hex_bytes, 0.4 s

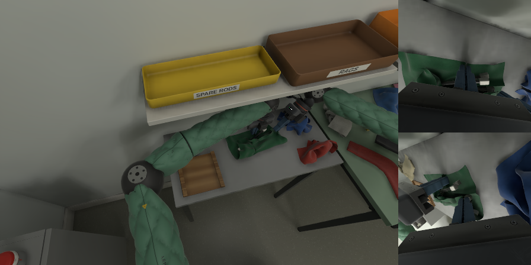R 330 709 453, -56 77 -32, 71 64 29, 2. L 232 735 457, 0 100 1, 96 0 30, 2. Base. Camera 748, -2 85 52, 100 3 0

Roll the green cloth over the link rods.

805805802800800800FFF7F180676C7D18CA7DFF84800800800
